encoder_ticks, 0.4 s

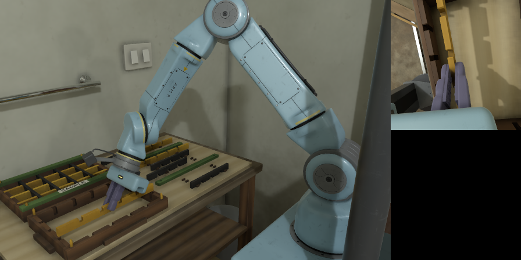R joints -10 36 26 116 42 23 68, 455 326 71, 0 56 -83, 100 2 1, 7. Torso joints 521. Base. Camera -173 700 500, 64 -69 -33, -73 -68 -1
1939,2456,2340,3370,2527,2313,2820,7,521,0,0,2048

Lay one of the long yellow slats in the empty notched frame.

1910,2456,2308,3363,2505,2319,2842,0,521,0,0,2048
